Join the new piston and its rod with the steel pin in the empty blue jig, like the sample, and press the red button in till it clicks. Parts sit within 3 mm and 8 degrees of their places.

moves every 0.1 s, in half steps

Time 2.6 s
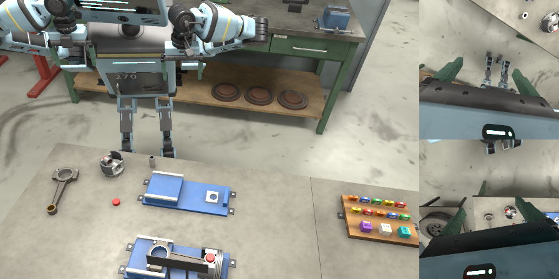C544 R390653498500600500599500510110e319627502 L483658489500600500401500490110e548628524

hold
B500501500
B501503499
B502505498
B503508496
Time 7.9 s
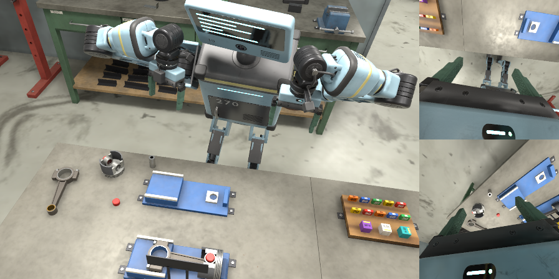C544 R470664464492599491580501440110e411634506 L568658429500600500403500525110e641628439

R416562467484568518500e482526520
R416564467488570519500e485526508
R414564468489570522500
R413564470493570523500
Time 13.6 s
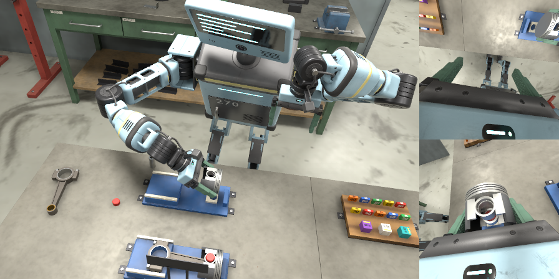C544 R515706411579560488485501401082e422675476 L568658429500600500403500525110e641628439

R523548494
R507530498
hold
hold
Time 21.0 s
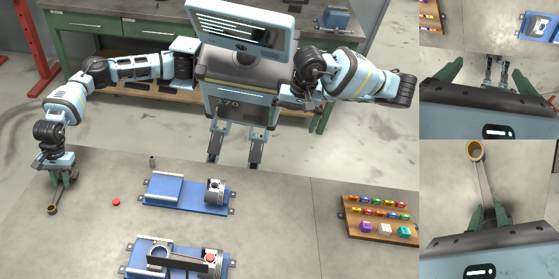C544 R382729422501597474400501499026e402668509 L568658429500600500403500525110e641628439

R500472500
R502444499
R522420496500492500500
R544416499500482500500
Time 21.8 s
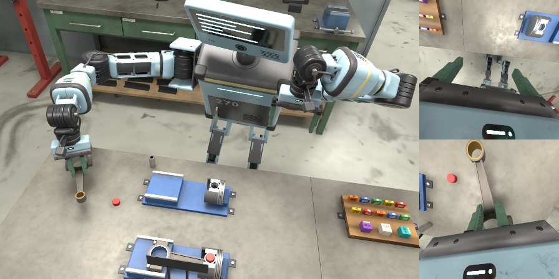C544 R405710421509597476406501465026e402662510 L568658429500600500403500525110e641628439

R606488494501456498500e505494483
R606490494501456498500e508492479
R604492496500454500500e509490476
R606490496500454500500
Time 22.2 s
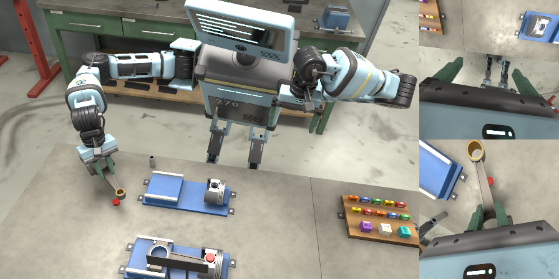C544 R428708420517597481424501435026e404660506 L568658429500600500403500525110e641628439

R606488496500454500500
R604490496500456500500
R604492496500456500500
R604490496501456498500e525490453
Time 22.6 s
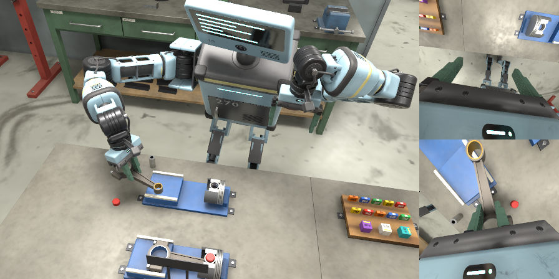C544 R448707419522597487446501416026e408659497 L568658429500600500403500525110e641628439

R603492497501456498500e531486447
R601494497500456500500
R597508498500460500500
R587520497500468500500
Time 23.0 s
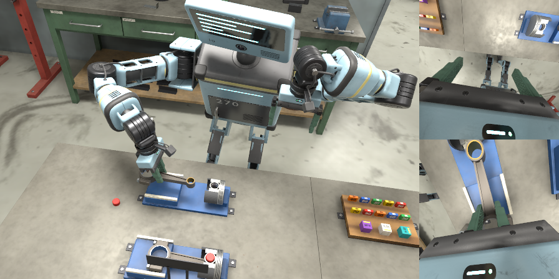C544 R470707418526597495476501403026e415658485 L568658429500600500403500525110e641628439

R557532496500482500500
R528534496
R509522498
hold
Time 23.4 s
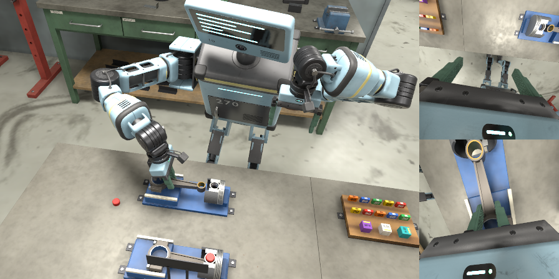C544 R479714418526596497484501401026e418661480 L568658429500600500403500525110e641628439

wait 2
R500498500
R502502501
R504506501498498501500
R506506502
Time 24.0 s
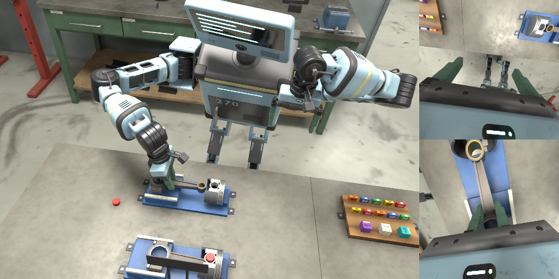C544 R479715417526597496485500401026e418661480 L568658429500600500403500525110e641628439

R506506502
R506506500
R506504500
R507502498
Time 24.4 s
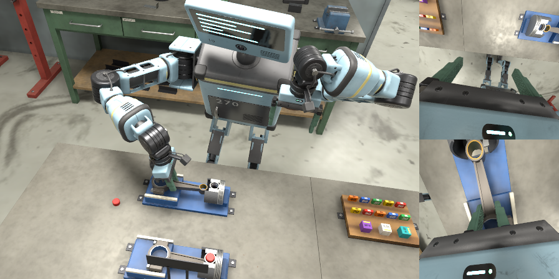C544 R480717417526597496485500401026e419662479 L568658429500600500403500525110e641628439

R509500498
R511498499
R513496500
R513496500
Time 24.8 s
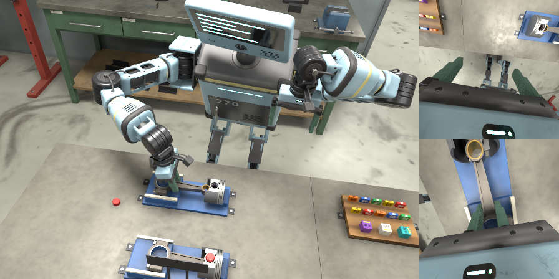C544 R483718417526597496485500401026e420662478 L568658429500600500403500525110e641628439

R511496499e506490495
R509496498
R509496498
R511498499
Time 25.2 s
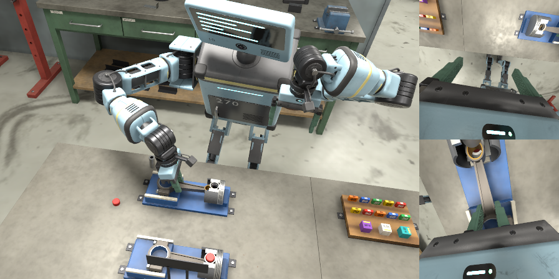C544 R485718417526597496485500401026e421661477 L568658429500600500403500525110e641627439

R513496498
R511496497
R511496499
R511496499
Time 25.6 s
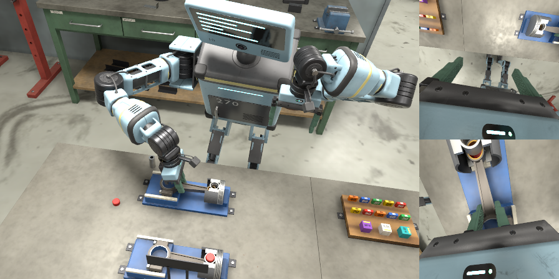C544 R488718416526597496485500401026e422661475 L568658429500600500403500525110e641627439

R511498499
R509500498
hold
hold
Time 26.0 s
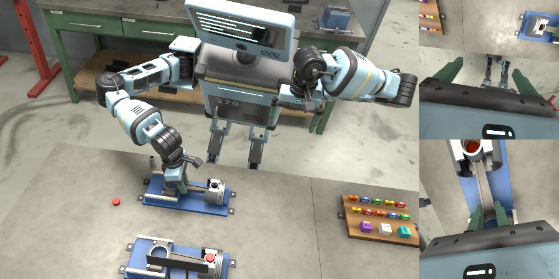C544 R489718416526597496485500401026e424662474 L568658429500600500403500525110e641627439

hold
R500500500500500500524
hold
hold
hold
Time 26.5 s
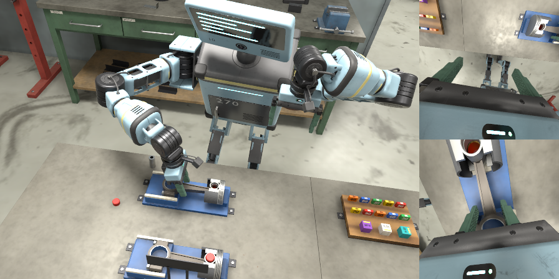C544 R489718416526597496485500401050e424662474 L568658429500600500403500525110e641627439

R499502502
hold
R498486501
R493460502
R476444516501500502500
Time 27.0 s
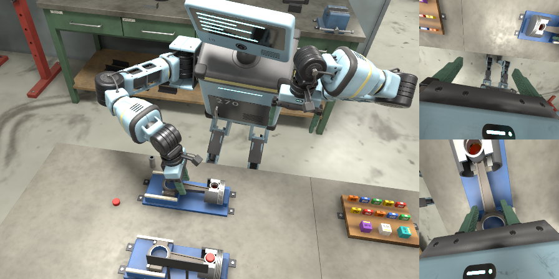C544 R489716416526597496485500401050e423660475 L568658429500600500403500525110e641627439

R455446539502500509500
R438460561502500513500
R430478575504500516500e456476564
R428490579505500518497
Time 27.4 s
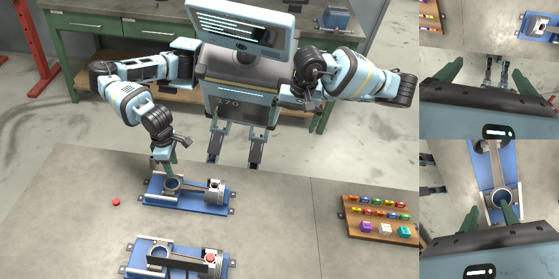C544 R478706426519598497485500401050e415654486 L568658429500600500403500525110e641628439

R428496579505500518500
R428502579503500518500
R429506577503500518500
R444516561504500514500
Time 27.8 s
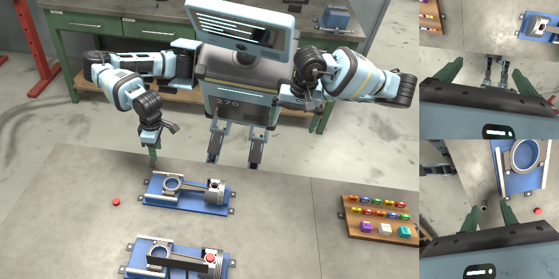C544 R461706445504600499485500401047e406655501 L568658429500600500403500525110e641628439

R471530533504498507500
R490532512
hold
hold
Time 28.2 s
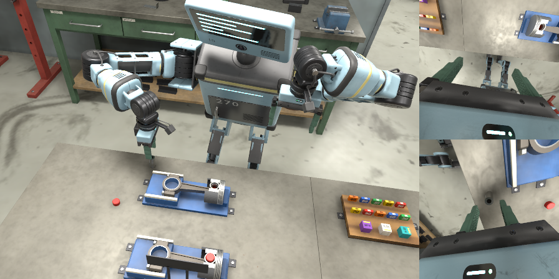C544 R457711450501600501486501401047e404658505 L568658429500600500403500525110e641628439

hold
R500500500
R500512500499502502500
R500532500e501502498
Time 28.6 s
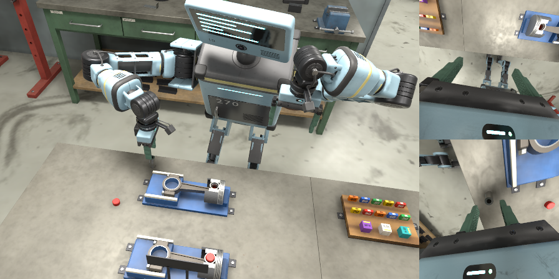C544 R457711450501600501485501401047e404658505 L568658429500600500403500525110e641628439

R500542500
R500538500
R500528500
R500514500
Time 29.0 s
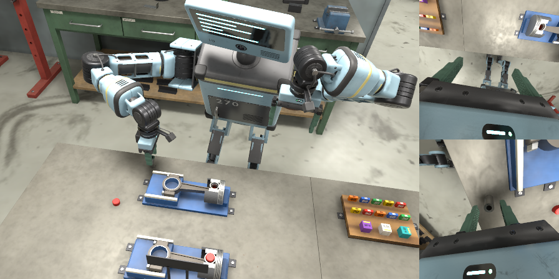C544 R457720450500600501485501401047e404660505 L568658429500600500403500525110e641628439

hold
hold
R500500500500500500460
R500500500500500500460
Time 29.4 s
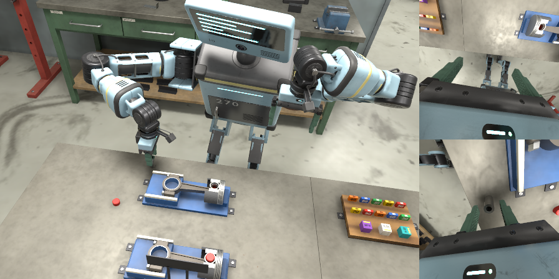C544 R457720450500600501485501401039e404660505 L568658429500600500403500525110e641628439

R500500500500500500460
R500500500500500500469
hold
hold
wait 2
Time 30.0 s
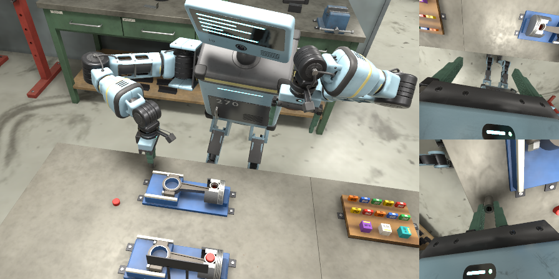C544 R457720450500600501485501401021e404660505 L568658429500600500403500525110e641628439

R500470500
R505440497
R526424483
R552426467
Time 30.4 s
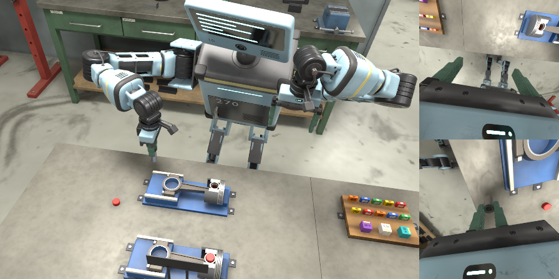C544 R461707447500600501485501401021e406656503 L568658429500600500403500525110e641628439

R571444452e543458427
R584462444e556458417
R588472443
R591474442498500499500
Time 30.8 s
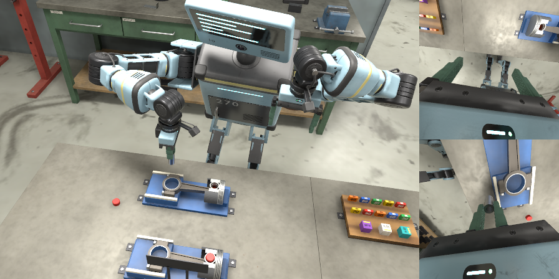C544 R479699435500600501485501401021e418648485 L568658429500600500403500525110e641628439

R591476442
R589476441
R589476441e583476439
R588478443
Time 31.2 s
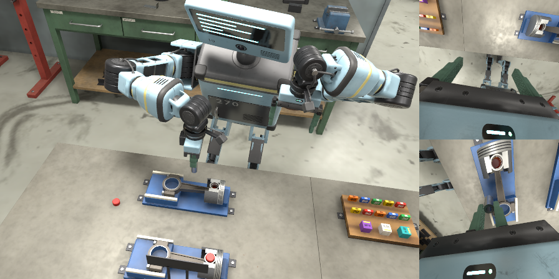C544 R496695424500600501485501401021e435643469 L568658429501600500403500525110e641628439

R588480443
R581490445
R555512462
R526528483
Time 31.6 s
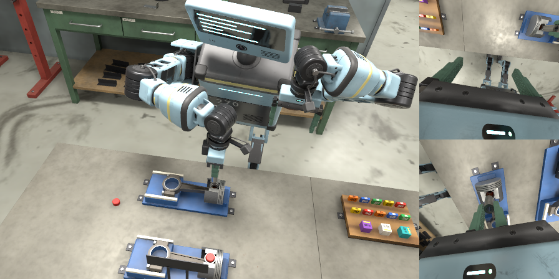C544 R514694413500600501485501401021e453643460 L569658429500600500403500525110e641628439

R506522493
hold
hold
hold
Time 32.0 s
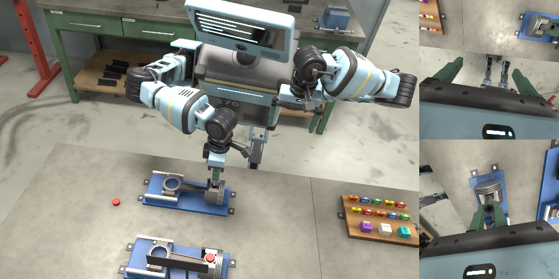C544 R514696412500600501485500401021e453644459 L568658429500600500403500525110e641628439

R500500500
R498504499
R498508501
R498510501
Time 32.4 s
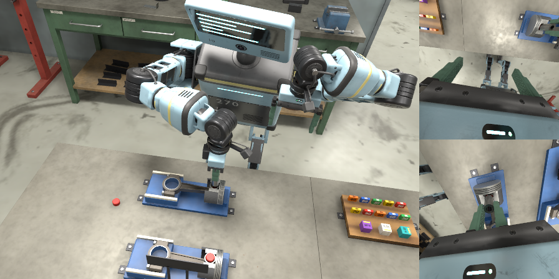C544 R513697412500600501485501401021e453645459 L568658429500600500403500525110e641628439

R498510499
R498510499
R498510499
R500512500
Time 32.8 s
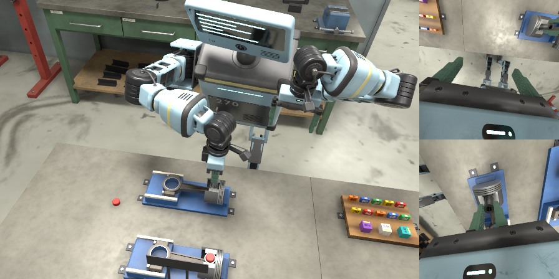C544 R513700412500600500485500401021e453646459 L568658429500600500403500525110e641628439

R499512502
R499510502
R500510500
R500510500
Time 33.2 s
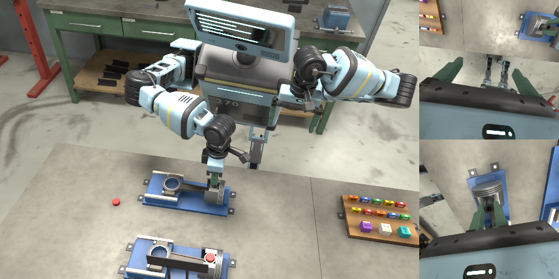C544 R513702412500600501485501401021e452647458 L568658429500600500403500525110e641628439

R500510500
R500510500
R500512500
R500510500
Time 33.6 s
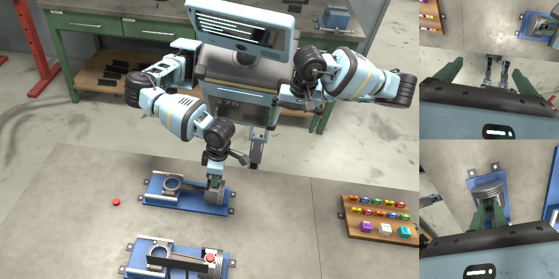C544 R513704412500600500485500401021e452649458 L568658429500600500403500525110e641628439

R500510500
R500510500
R500510500
R500510500
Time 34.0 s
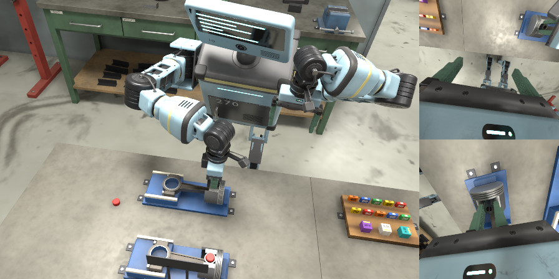C544 R513707412500600501485501401021e452650458 L568658429500600500403500525110e641628439

R500510500500500500515
R500506500
hold
hold
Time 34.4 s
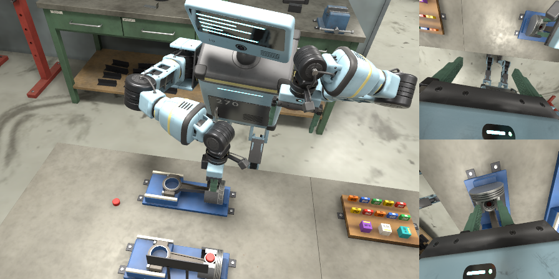C544 R513708412500600501485501401036e452651458 L568658429500600500403500525110e641628439

hold
hold
R494476500
R482454499500500500503
R447464497e464480523
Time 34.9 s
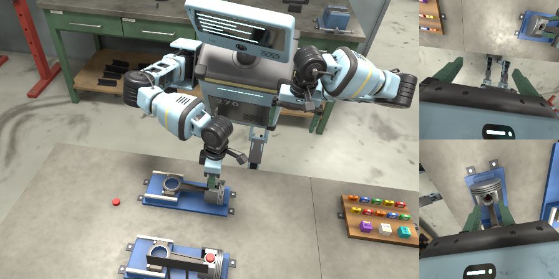C544 R510702412500600500485500401039e451648459 L568658429500600500403500525110e641628439

R412490494e440494532
R395506494e433506534
R395514494
R395518494
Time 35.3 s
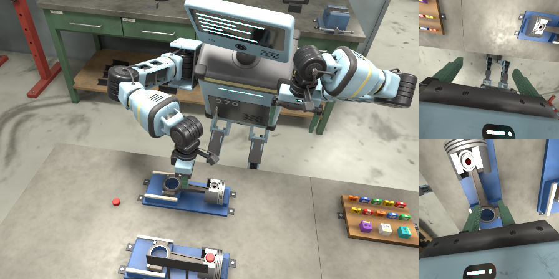C544 R488704411500600500485500401039e437649466 L568658429500600500403500525110e641628439

R397520494500498500503
R397516494
R395518494
R396518492
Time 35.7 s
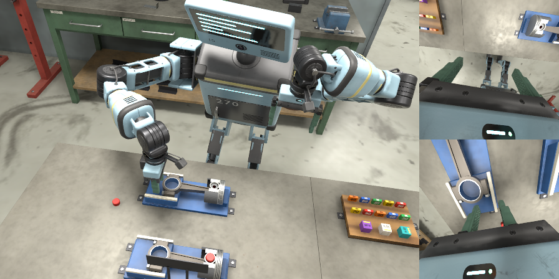C544 R465708409501600500486500401042e426653474 L568658429500600500403500525110e641628439

R395516494499500502503e468506530
R397516494
R397518494
R402524494
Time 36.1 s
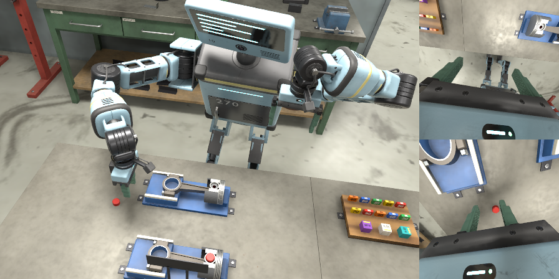C544 R442711408501600500486500401045e419656480 L568658429500600500403500525110e641628439

R410530494
R440534497
R473538498
R492524500
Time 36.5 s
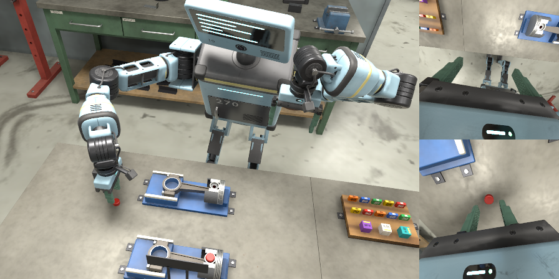C544 R432719407500600500486500401045e417660482 L568658429500600500403500525110e641628439

R498508499
hold
hold
R502518501502500501500
R504536501
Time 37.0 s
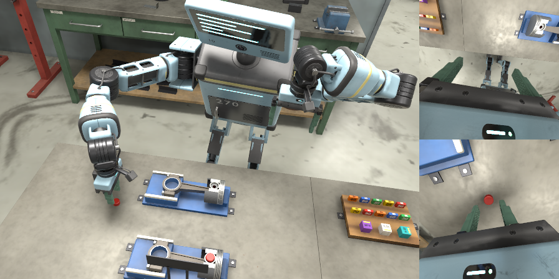C544 R431720407500600500486500401045e417661482 L568658429500600500403500525110e641628439

R502542501502502499500
R502534501
R500518500500500500500
hold
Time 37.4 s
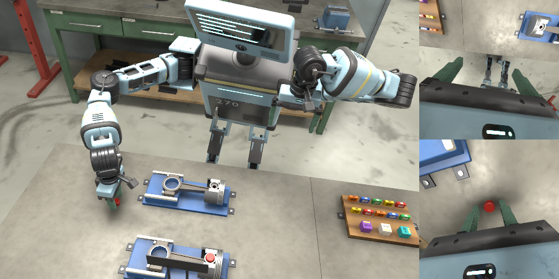C544 R432728407501600501485501401045e417665481 L568658429500600500403500525110e641628439

R500500500
R500500500500500500460
R500500500500500500460
R500500500500500500460
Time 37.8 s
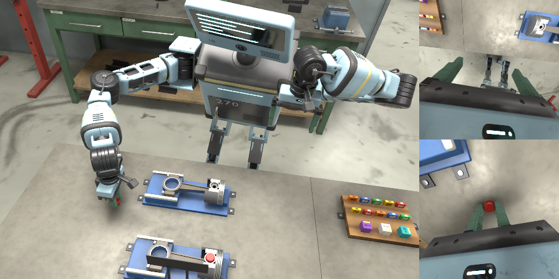C544 R432728407500600501485501401024e417665481 L568658429500600500403500525110e641628439

hold
hold
hold
R500470500
R506440500e501470504
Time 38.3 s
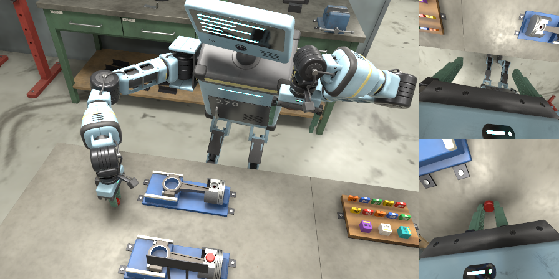C544 R432727407500600502485502401023e417664481 L568658429500600500403500525110e641628439

R533426502e504458499
R563430504
R589446504
R603466506
